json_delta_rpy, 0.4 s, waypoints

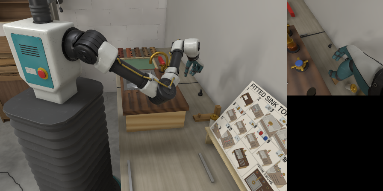R 502 -490 259, 0 22 -98, 87 -47 -11, 40, tips 15 19 124, 24 75 125, 7 75 126, -10 40 66, -21 39 60. Base. Camera -594 -624 786, 79 30 -54, 36 -93 1

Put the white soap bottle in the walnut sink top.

{"arm": {"position": {"x": -64.3, "y": -91.2, "z": -61.4}, "rotation": {"roll": -6.4, "pitch": 1.7, "yaw": -30.9}, "thumb": {"thumb_x": -0.2, "thumb_y": 0.1, "thumb_z": 0.0}, "index": {"index_x": 0.7, "index_y": -0.1, "index_z": 0.2}, "middle": {"middle_x": 0.4, "middle_y": 0.4, "middle_z": 0.2}, "ring": {"ring_x": 0.0, "ring_y": 0.2, "ring_z": -0.4}, "little": {"little_x": 0.2, "little_y": 0.0, "little_z": 0.0}}, "base": {"forward": -0.2, "left": -0.2, "turn_left": 0.0}}
